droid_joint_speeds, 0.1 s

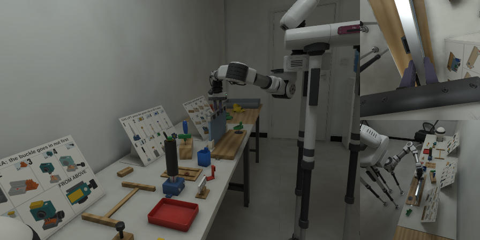R joints -59 108 85 125 72 85 -155, 621 -37 221, -1 1 -100, 100 -1 -1, 19. Torso joints 658. Base. Camera 259 1381 517, 40 -89 -23, -92 -39 -7

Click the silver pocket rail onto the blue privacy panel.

[0.04, -0.02, 0.06, 0.00, 0.04, -0.03, -0.03, 1.00, 0.000, 0.000, 0.000, 0.00]
